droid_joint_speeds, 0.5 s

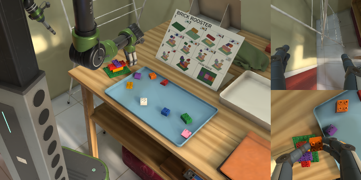R joints 9 -8 91 39 -57 108, 473 -224 83, 12 -3 -99, -68 -73 -6, 25, tips 0 -20 144, 12 22 146, -12 23 146. L joints 18 -12 110 29 -91 27, 487 281 193, 66 10 -74, -42 -78 -47, 126, tips 0 75 145, 12 -74 147, -12 -74 147. Torso joints 816. Base. Camera -657 -661 951, 71 25 -66, 36 -93 4

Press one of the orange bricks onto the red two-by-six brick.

[-0.21, 0.18, -0.21, -0.14, -0.02, 0.30, 0.92, 0.000, 0.000, 0.000, 0.000, 0.000, 0.000, 0.000, 0.000, 0.000, 0.00, -0.01, 0.01, 0.00, 0.00, 0.00, 0.00, 0.000, 0.000, 0.000, 0.000, 0.000, 0.000, 0.000, 0.000, 0.000, 0.000, 0.000, 0.000, 0.000]
